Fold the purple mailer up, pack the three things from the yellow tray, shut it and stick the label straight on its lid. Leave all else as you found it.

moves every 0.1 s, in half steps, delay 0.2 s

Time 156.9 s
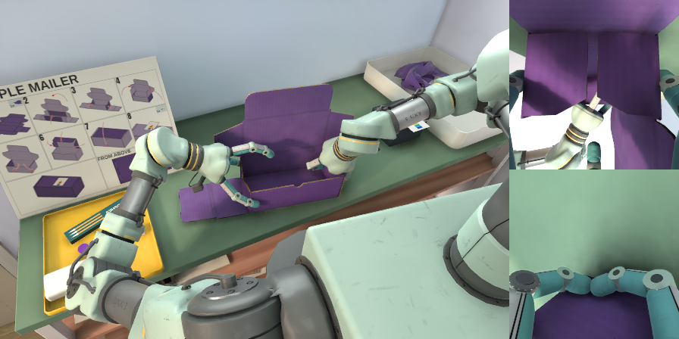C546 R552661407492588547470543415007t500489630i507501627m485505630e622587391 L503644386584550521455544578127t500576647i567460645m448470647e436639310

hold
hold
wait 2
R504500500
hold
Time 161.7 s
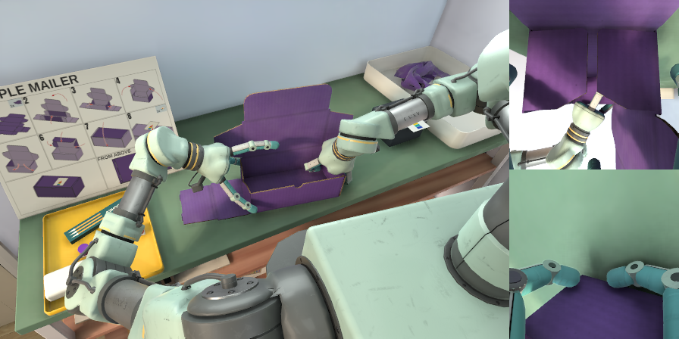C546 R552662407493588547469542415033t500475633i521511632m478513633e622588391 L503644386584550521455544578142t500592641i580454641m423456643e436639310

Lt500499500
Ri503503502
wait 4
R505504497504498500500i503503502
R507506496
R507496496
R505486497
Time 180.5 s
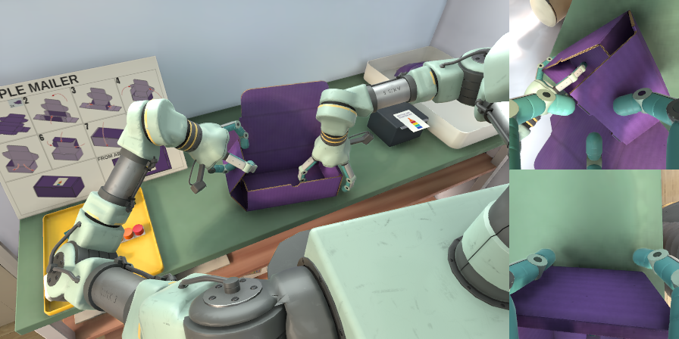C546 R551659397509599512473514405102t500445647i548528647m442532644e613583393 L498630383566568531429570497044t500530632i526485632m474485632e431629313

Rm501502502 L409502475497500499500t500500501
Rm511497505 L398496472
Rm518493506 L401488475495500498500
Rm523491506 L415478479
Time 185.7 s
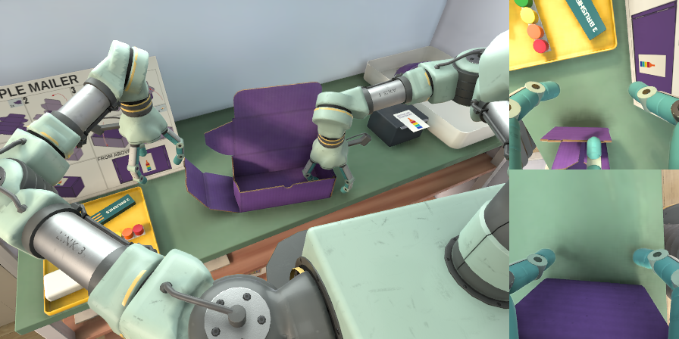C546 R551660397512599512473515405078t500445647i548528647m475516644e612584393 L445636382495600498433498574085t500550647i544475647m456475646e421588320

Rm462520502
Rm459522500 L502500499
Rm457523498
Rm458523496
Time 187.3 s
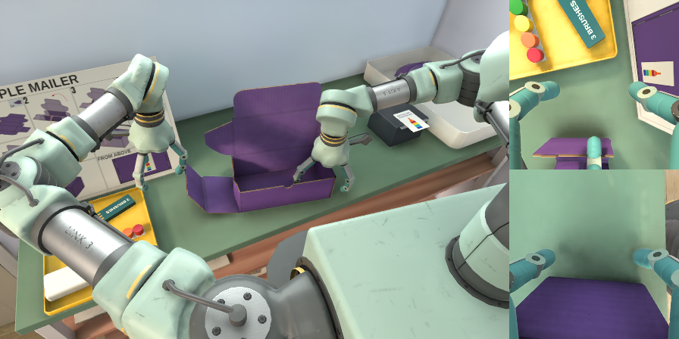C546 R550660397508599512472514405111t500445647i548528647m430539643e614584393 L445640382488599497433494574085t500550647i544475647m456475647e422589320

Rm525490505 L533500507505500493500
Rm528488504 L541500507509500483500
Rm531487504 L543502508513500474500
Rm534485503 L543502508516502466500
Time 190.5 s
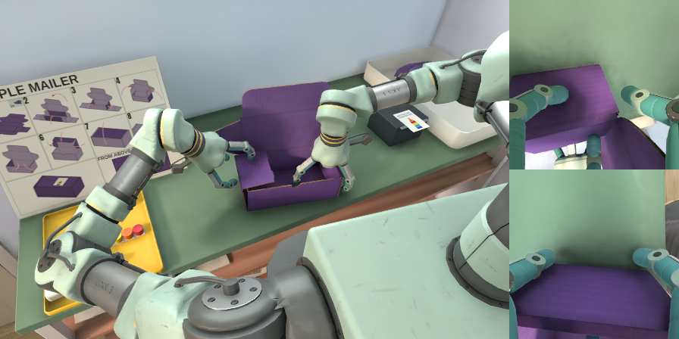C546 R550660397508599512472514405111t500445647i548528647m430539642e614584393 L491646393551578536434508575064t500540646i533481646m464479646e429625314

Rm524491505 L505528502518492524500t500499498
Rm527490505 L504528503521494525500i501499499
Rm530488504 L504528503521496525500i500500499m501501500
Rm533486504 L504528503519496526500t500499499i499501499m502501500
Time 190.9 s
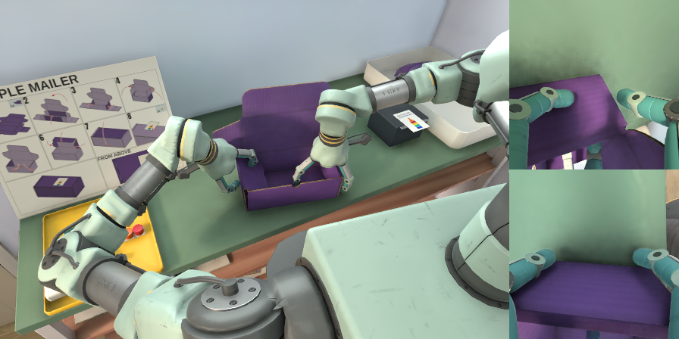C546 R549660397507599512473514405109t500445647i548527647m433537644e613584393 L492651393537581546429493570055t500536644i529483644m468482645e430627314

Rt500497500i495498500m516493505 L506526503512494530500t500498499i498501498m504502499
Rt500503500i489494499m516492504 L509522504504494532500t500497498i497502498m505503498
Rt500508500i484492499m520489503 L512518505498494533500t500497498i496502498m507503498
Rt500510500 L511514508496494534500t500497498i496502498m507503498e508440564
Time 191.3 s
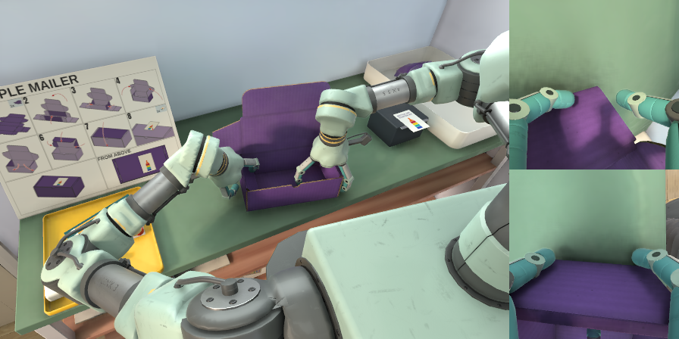C546 R549659397507599512473513405102t500444647i544525647m439535645e614584393 L492656394523581554429476567051t500534642i527484642m469483644e431628315

Rt500508499m523488502 L507514505496494534500t500497498i496502497m507502497e500400573
Rt500506499i492496498 L504512503496494534500e498370579
Rt500507499i490495498m525487501 L500510500496494530500t500498498e507382570
Rt500505499i494497499m522489501 L497508499495494523500i500500499m503500499e515408556
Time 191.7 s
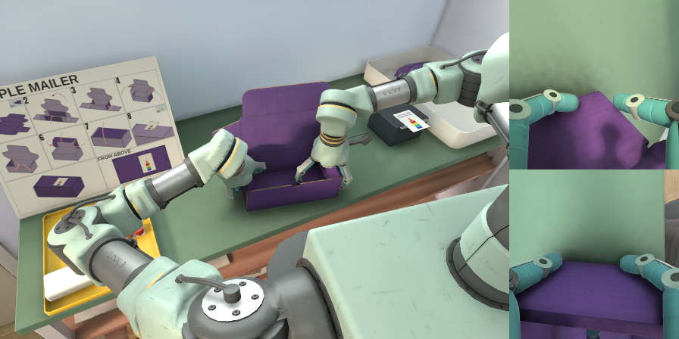C546 R549659397507599512473513405089t500453646i535520646m439534645e614584393 L494658395505585553433464565041t500530640i523487639m474487641e432615326

Rt500503500i496498499m518491502 L496506500495496516500i500500499e513444536
Ri497499496m515493502 Lt500500499i500500499
Ri498499496m512495502 Lt500500499i500500499m503499499
Rt500501500i499500496m509497502 Lt500497495i496502491m506501491
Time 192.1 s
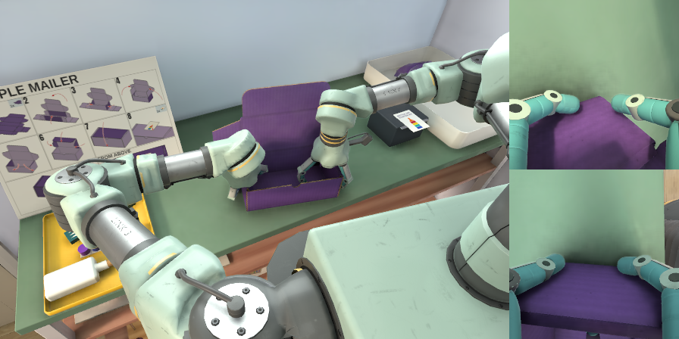C546 R550660397508599512473514405078t500456646i533518645m447528644e613584393 L493659394496585552435458564039t500529638i522487638m474488640e433604333

Rm507498502 Lt500495492i496503491m507501491
Ri500501499m505499502 Li497502493m507501492
Ri499500498m504499502 Lt500495496i497502497m509503493
Rt500503498i497499495m505498502 Lt500490498i492505498m515506492
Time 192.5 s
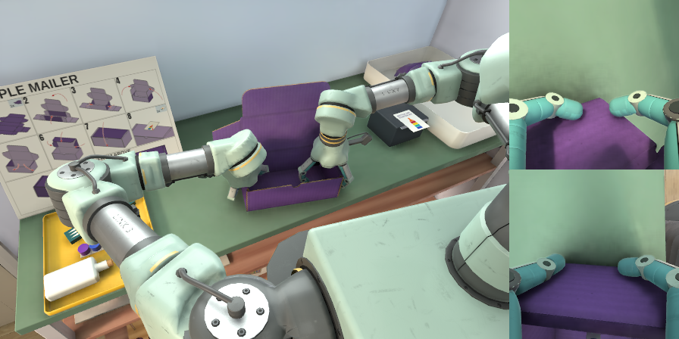C546 R550660397509599512473514405074t500456646i533518641m453526644e613584393 L493659395494586551436458564033t500525631i518490629m475488634e434602334

L498498497t500488497i488507495m518509489
Rm504499503 L496500497499498503500t500493498i492504497m515507492
L496500497497498504500t500494498i492503496m515508491
L499500498497498504500e508490510
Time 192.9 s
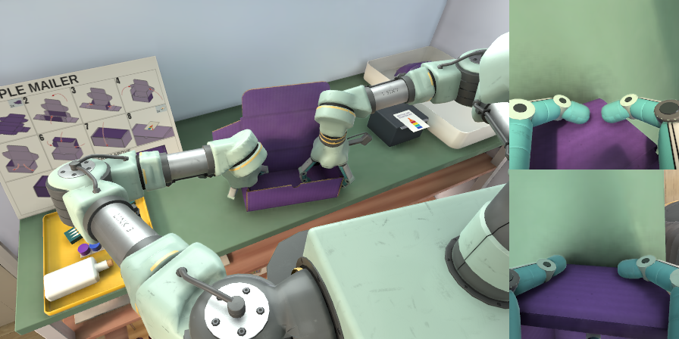C546 R550660397509599512473514405069t500458645i532518637m457524644e613584393 L493659395494586551436457564017t500516629i511495627m480489632e434602334

L499502498497498504500t500494498i492503497m516508490e508490510
L499502498498498505500t500494498m516508490e506486510
L499502498498498505500t500493498i492502497m516508490e509490511
L499502498498498505500i492502497m515508491e509490511
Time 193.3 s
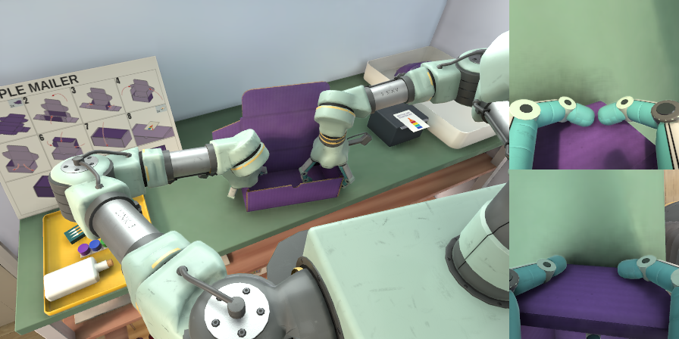C546 R550660397509599512473514405067t500458644i532517637m459522644e613584393 L493660395491586550436457563012t500513628i509497626m483491631e435601335

L499504498498496505500t500494498m515508490e509492511
hold
L496504497497498504500
L496504497497498504500
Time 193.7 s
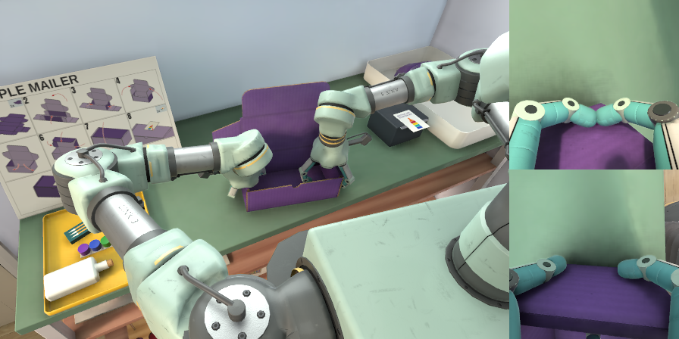C546 R550660397509599512473514405067t500458644i532517637m459522644e612584393 L492660394487586549436455562007t500510629i507498627m485492631e437598338

hold
hold
L497504499
hold
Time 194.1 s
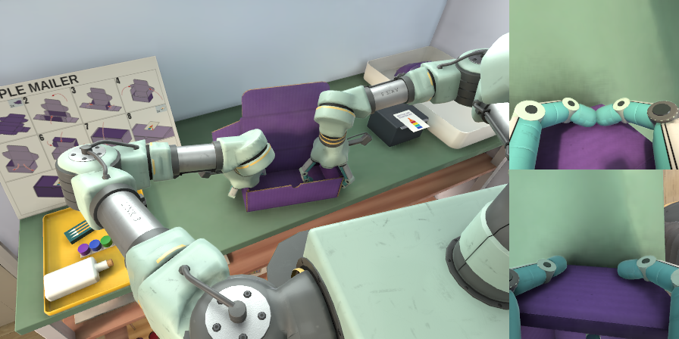C546 R550660397510599512473514405065t500458644i531518637m461521644e612584393 L492660394485586548436455562007t500510629i507498627m485493631e437598338

Ri499500500
hold
Lm513507491
L499508498t500497498i495500497m512506492
L499512498i496500498m511505493e500502500
L499520498t500498499i497499499m510505494e504502503
L499526498m510504495e505500504
Rt500501498i498499498m498504502 L499530498t500498499m509503495e501504502
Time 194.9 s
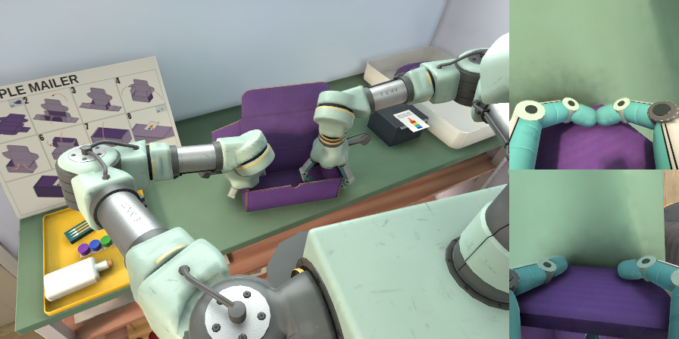C546 R550660397510599512473515405064t500459644i531518637m461520644e612584393 L492661394486586548436455562007t500511629i507499627m485493631e437598338

L496532497i498498499m509502496e504506503
Rt500494501i507505506 L496530497t500498499m509503496
Rt500501500i498499499 Li498498500
Rt500500501i503502506m498503501 Lm509502496
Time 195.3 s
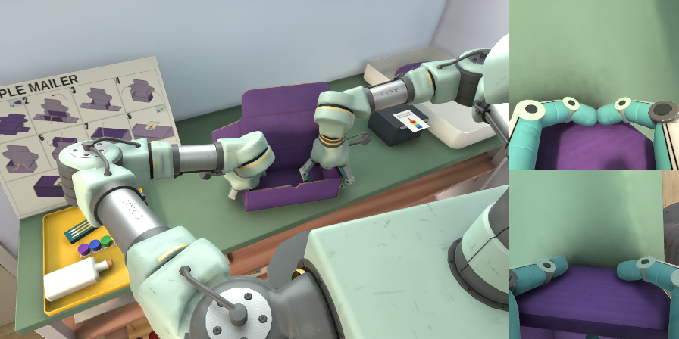C546 R550660397510599513473515405063t500460643i530517636m462520644e612584393 L492662394486587547436455562008t500512630i508499627m485494630e438596339

Rt500494503i508505507m496505503
Rt500486503i512507506m490509503
Ri512507504m488510504
Rm486512504
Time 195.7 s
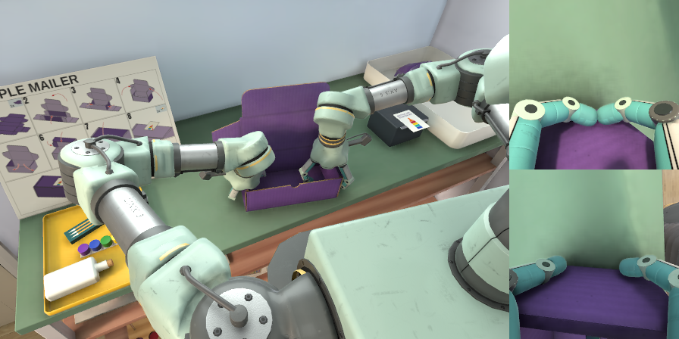C546 R550660397510599512473515405073t500454646i538522644m462520643e612584393 L492662394485587547436456562008t500512630i508499627m485494630e438596340

Rm484513503
Rm482515503
Rm481516502
Rm479517502
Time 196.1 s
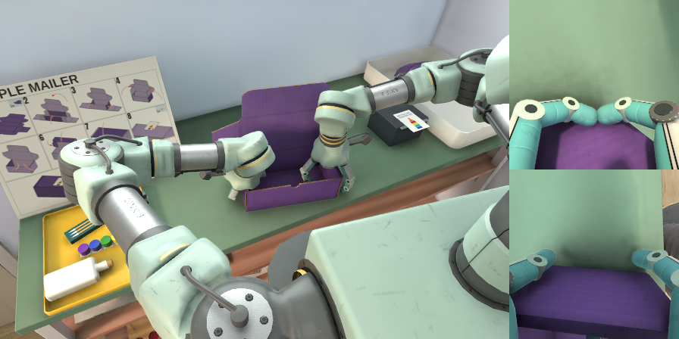C546 R551660397510599512473515405087t500445646i547527647m460521645e612584393 L492662394485587547436456562008t500512630i508499627m485494630e438596340

Rm477518501
Rm476519500
Rm475519499
Rm475520499
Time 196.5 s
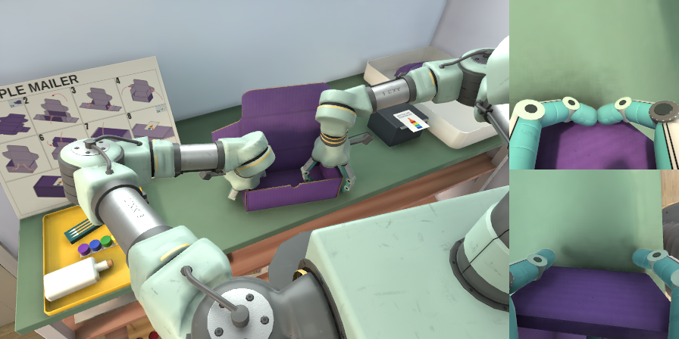C546 R551659397510599512472515405088t500445646i547528647m459523646e613584393 L492663394485587547436456562008t500512630i508499627m485494630e438596340

Rm474520498 L498500501500500500500
Rm473521498
Rm472521497
Rm471521497
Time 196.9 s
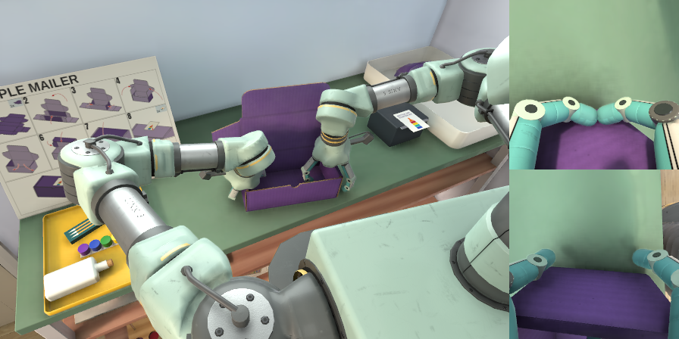C546 R551659397510599512472515405089t500445646i547528647m459523646e613584393 L492662394485588546435457563008t500512630i508499628m485494631e438596340

Rm470521496 L499498498500500500500
Rm469522496
Rm469522495
hold
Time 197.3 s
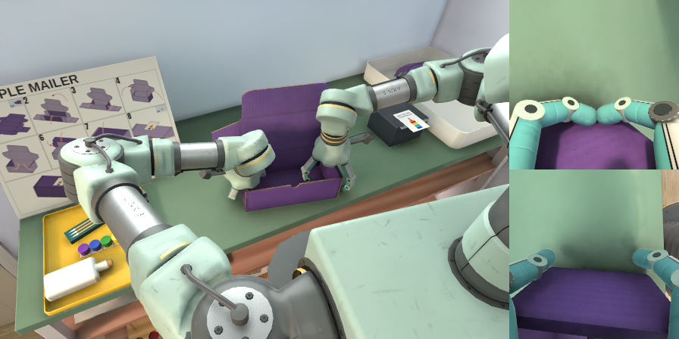C546 R551659397509599512472514405094t500445646i547528647m452529646e613583393 L492662394485588545435456562008t500512630i508499628m485494631e438595340

Rm481512496
Rm489506499
Rm496502501 Li497499499m507503497
Rm503497503 Lt500499499i499499499m504502498
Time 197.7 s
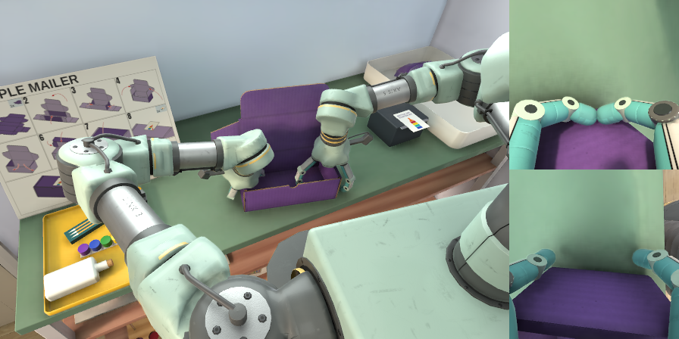C546 R550660397508599512472514405111t500445646i547528647m432542642e614584393 L491662394485588545435457562008t500512630i508499628m485494631e438595340

Rm508495504 Lt500501500i501500500m501500500
Rm512492506 Lt500502500i502499500m499499500
Rm517490506 Lt500503500i503498500m497498500
Rm521487507 Lt500504500i503497500m496497500
Rm525485507 Lt500511503i510492503m492494501
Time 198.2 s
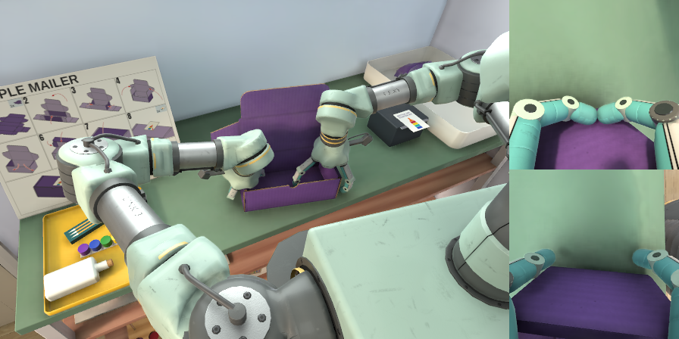C546 R550660397508599512473513405113t500445646i547528647m429542642e614584393 L491662394485588545435457562010t500513630i509499628m485494631e438595340

Rm529482506 Lt500513503i510491503m494495501
Rm533480505 Lt500508501i508493503m498497501
Rm536478504 Lt500502500i504496502
Rm539476502 Li502497502
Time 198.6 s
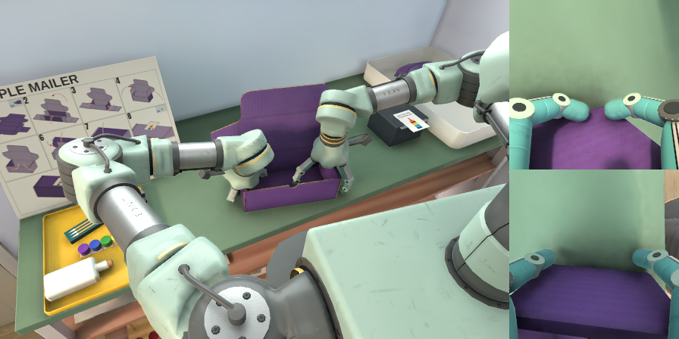C546 R549660397507599511473513405111t500445646i547528647m431540643e614585393 L492662394485588545435457563031t500525633i519491630m478488632e438595340

Rt500501500m540477499 Li502497502
Rm535481497 Li502496502
Li502496502
Rm513495499
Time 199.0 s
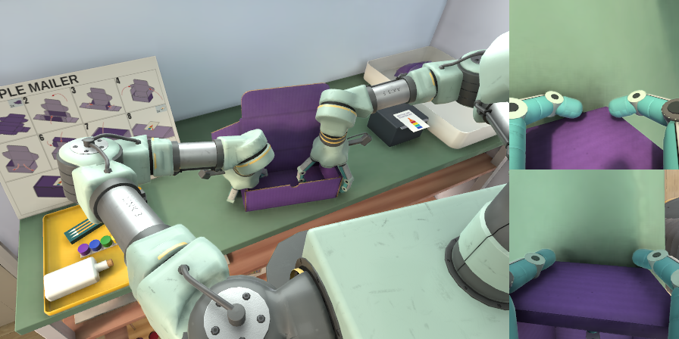C546 R549660397507599512473513405088t500445647i547528647m459522645e613584393 L492662394485588545435457563033t500525632i521489632m479488632e438595340

Rt500499500m504501500
Ri501500500m498505502 Li502496501
Rm493507503 L501504497502500499500
Rm489510505 L499506498504502500500
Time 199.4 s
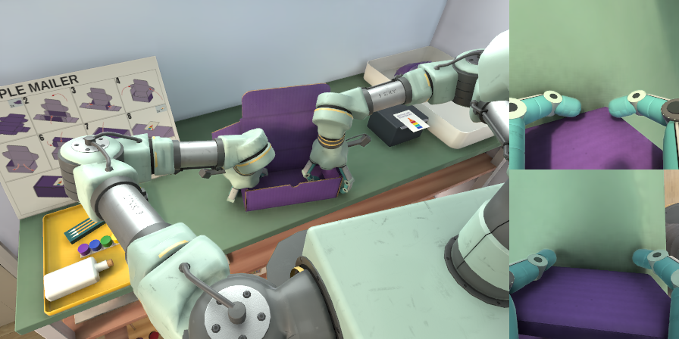C546 R550661397511599512473515405075t500445647i547528647m477512642e611584393 L492662394485588545435457563033t500525632i521489633m479488632e438595340

Rm486511505 L498502497
Rm482514505 L498492497504502500500t500501500i502495501m499499500
Rm478517505 L501482493503502498500t500508501i511490504m492495503
Rm474519505 L503472489502504495500t500511507i521484514m484491513
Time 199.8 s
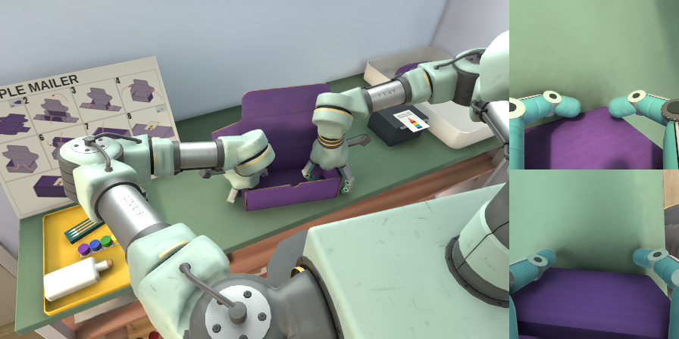C546 R551661397512599512473515405077t500445647i548528647m475513642e611584393 L492662394485587546436456563034t500525632i522488632m479488632e438595340

Rm469522504 L505460481501506490500t500522514i526484514m480488514
Rm466524503 L506452474498508485500t500519511i521489510
Rm464524501 L505448468493508483500t500514506i518490505
Rm464523499 L503440469486506483500t500505501i511494501
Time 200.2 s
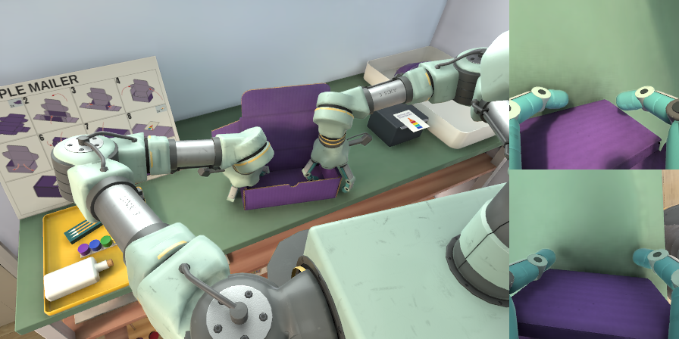C546 R551660397512599512473515405081t500445647i548528647m470517643e611583393 L493658393488587548436456563065t500538641i535478643m464479644e436593338

Rm466520497 L502432471477506483500t500500499i498502500
Rt500499500 L500428470471504482500t500499500i493505499
L498428471468504483500i492505499
Rm487507498 L494428473468504483500
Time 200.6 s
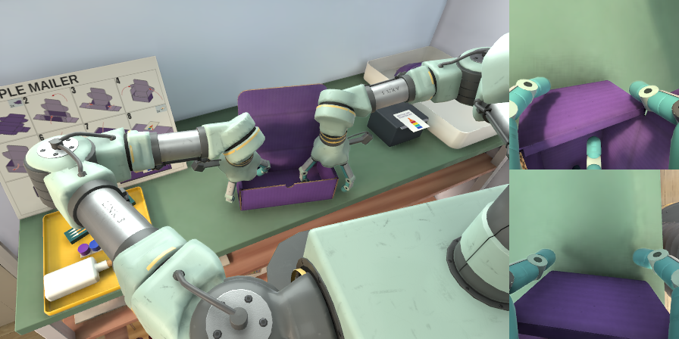C546 R550659397510599512473514405098t500445647i548528647m449532645e613583393 L493649388498591542435467568091t500551646i552469648m457475647e431589334

Rm496501501 L477430476471504477500i498502499
Rm503497503 L453434478476504470500
Rm511493505 L428436478480504461500
Rm517489506 L416438480483504457500
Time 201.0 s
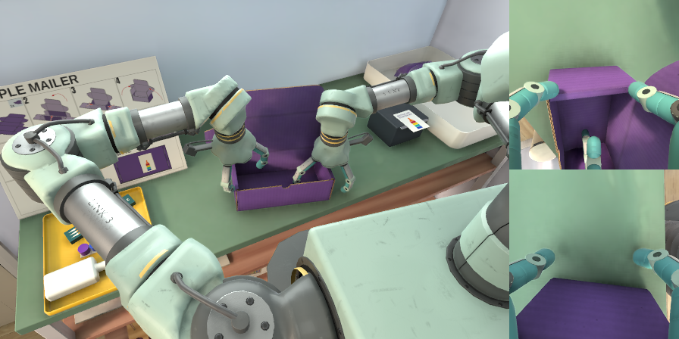C546 R550660397508599512473513405116t500444647i548528647m426544641e613584393 L492636383510597523434489574085t500550647i544475647m457475647e427582328

Rt500501500m521487507 L416442485485504456500
Rm525485507 L420446492487504457500
Rm529483506 L433456519490504465500
Rm533481506 L448466554493502479500
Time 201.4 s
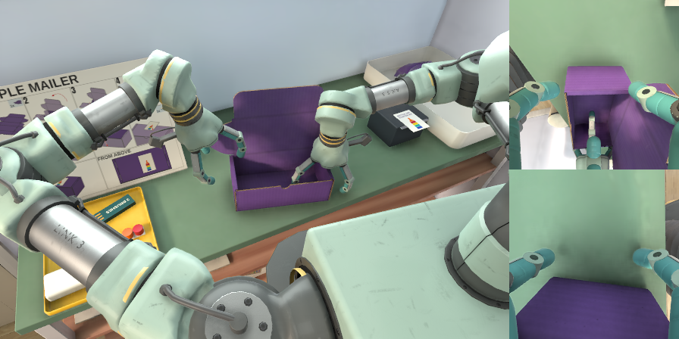C546 R549660397508599512473513405114t500444647i548528647m427542641e613584393 L479626379534593513436512576084t500550647i544475646m457475647e418583314

Rm535479505 L467478589495502491500
Rm536480503 L480486609
Rt500499500m533483501 L488508607
Rm528486500 L490536590
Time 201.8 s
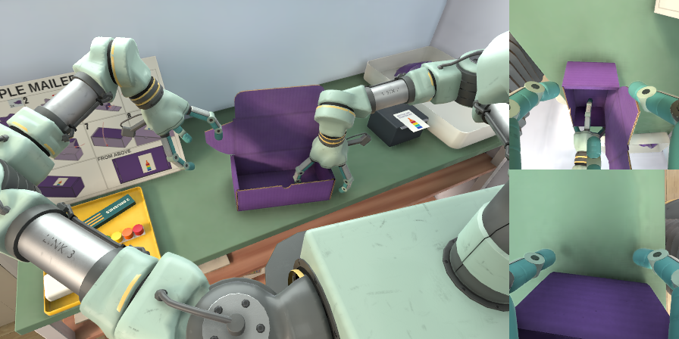C546 R549659397507599512473513405101t500445647i548528647m443531645e613584393 L470620388546588509440524576084t500550647i544475646m457475647e421581320

Rm520492500 L495558557
Rm511497501 L499566528
Rm502503502 L501552506
Rm495507504
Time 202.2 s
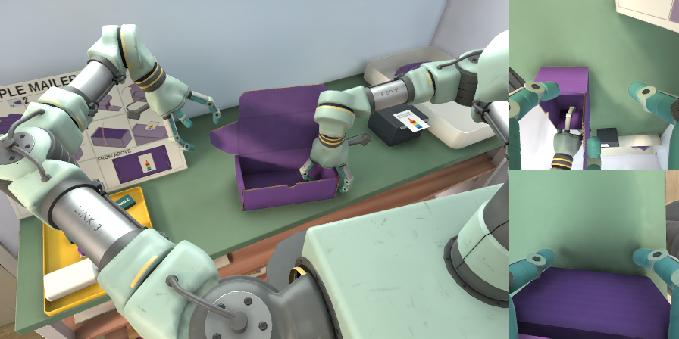C546 R550660397510599512473514405079t500444647i548528647m472515644e612584393 L469626402546588508440524576084t500550647i544475646m457475647e427584329

Rm490509505
Rm486512506 L503500498
Rm482515506
Rm478517505
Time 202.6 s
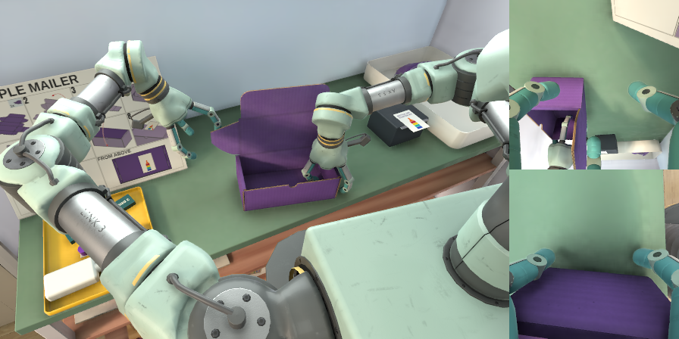C546 R550661397511599512473515405077t500444647i548528647m475513643e611584393 L468632403546588509440524576084t500550647i544475646m457475647e427586329

Rm474519504
Rm470522503
Rm466524502
Rm462526500 L502496499
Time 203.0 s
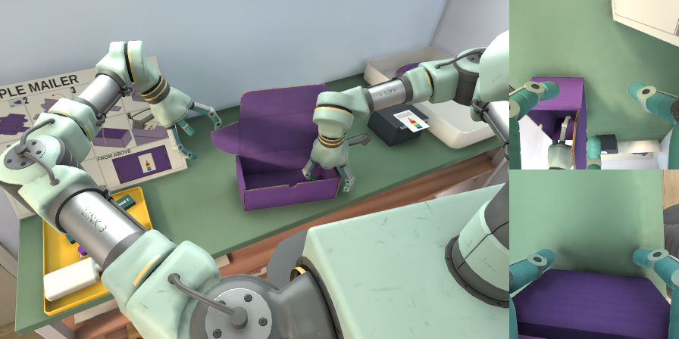C546 R551660397512599513473515405079t500444647i548528647m473515644e612583393 L469632403546589509439524576084t500550647i544475646m457475647e427586329

Rm458528498
Rm458528496
Rm462524494
hold
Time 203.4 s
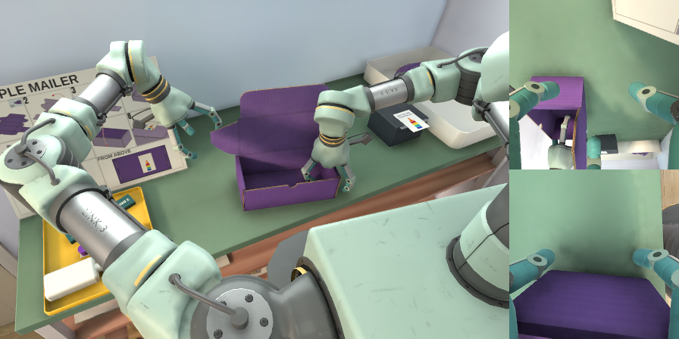C546 R551659397511599512473515405091t500444647i548528647m458525645e612583393 L469632403546589509439523576084t500550647i544475646m457475647e427586329

hold
Rm488507498
Rm499501502
Rm506496505
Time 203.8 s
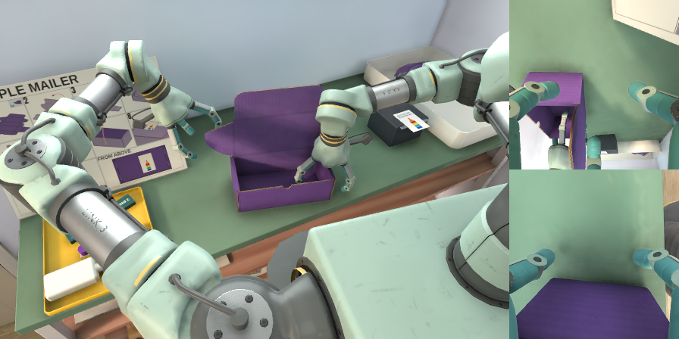C546 R551660397509599512473514405112t500444647i548528647m431542641e613584393 L469632403546589509439524576084t500550647i544475646m457475647e427586329

Rm515490507
Rt500501500m521487508
Rm521486507
Rm525484507
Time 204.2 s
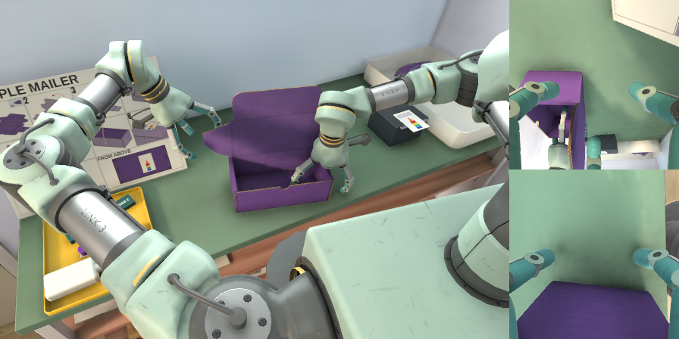C546 R550660397508599512473514405118t500444647i548528647m423546639e613584393 L469632403546589509439524576084t500550647i544475646m457475647e427586329

Rm529482507
Rm533479507 L499500489
Rm535478506 L493502474501502497500
Rm538477504 L486506455502502495500
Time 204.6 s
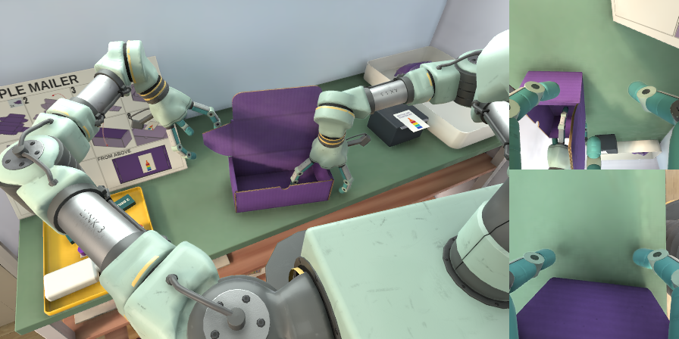C546 R549660397508599512473513405112t500445647i548528647m430541641e613584393 L468632403546588509439524576084t500550647i544475646m457475647e427586328

Rm537479502 L484508438501504493500
Rm532483500 L502508430501504490500
Rm524489499 L527508430501502490500
Rt500499500m514496500 L558506440502500487500
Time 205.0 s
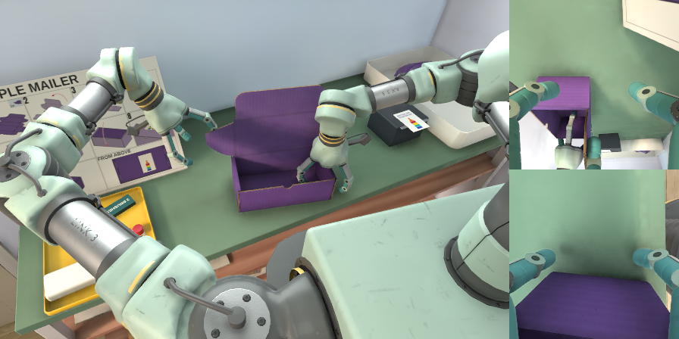C546 R549659397508599512473513405093t500445647i548528647m453524645e613584393 L467633397548587509441524577085t500550647i544475646m456475647e423587323

Rm504501502 L576504456502500487500e488522475
Rm497505504 L584502479510502490500e498520492
Rm491507505 L584500499520502496500
Ri499501500m486510506 L575500520533502502500
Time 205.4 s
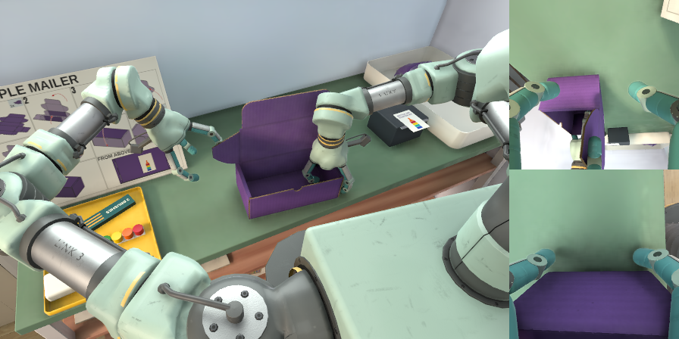C546 R550661397511599512473515405075t500445647i549527647m478512642e612584393 L473634387553584510443527577084t500550647i544475646m457476647e419591315

Rm481512506 L566498537542500506500m498497500
Rm477514506 L555496550546500509500m497495499
Rm472517505 L545496560548500508500
Ri499501500m468519504 L530496563541500507500m498496500
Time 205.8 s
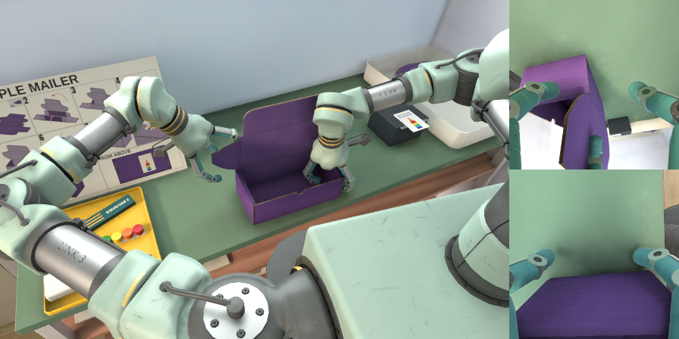C546 R551661397511599512473515405076t500444647i549527647m478514643e612584393 L487634390554581525444513582083t500550647i544475646m457477647e420595316

Ri499500500m464521503 L519498558528500505500m499498500
Rm461523501 L510498543515500503500
Rm459525498
Rm461525496 L506500510i496502501
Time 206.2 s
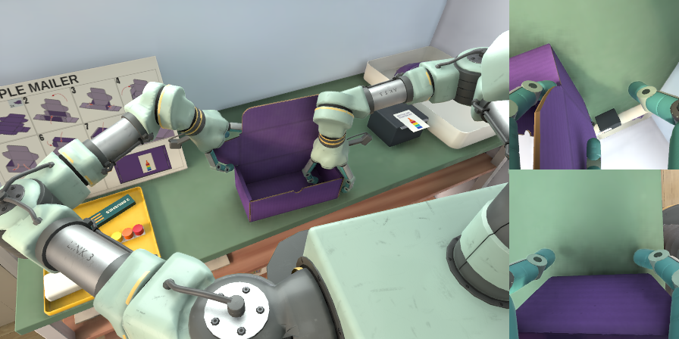C546 R550660397511599512473515405084t500444647i548528647m467518645e612583393 L491634400551576541443494582088t500550647i546473646m455473646e422598319

Rm465523495 Li495502501m501500501
L504500503i494503501
Rm480514495 Lm501500500
Rm489508497 Li493503500m501500500
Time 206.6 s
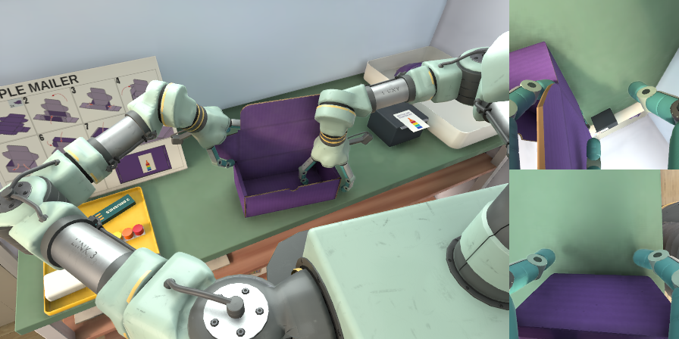C546 R551659397509599512472514405103t500444647i548528647m441533645e613584393 L491634402551575542444492582088t500550647i547473647m455474647e422598320

Rm497504500 Li492503500
Rm502501502 Li492504500m501500500
Rm510497505 Li492504500m501501500
Rt500501500m514494506 Li491504500
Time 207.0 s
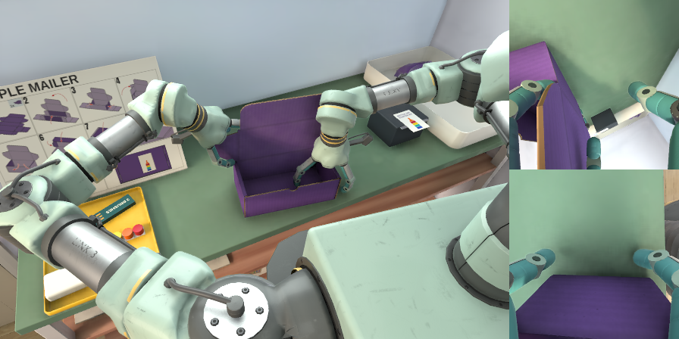C546 R550660397508599512472514405113t500445647i548528647m428541641e614584393 L491634402551575542444492582088t500550647i547473647m456474647e422598320

Rm516493506
Rm520490506 Li491504500
Rt500501499m525488506 Li490505500
Rm529486506
Rm533483505 Lm501500499
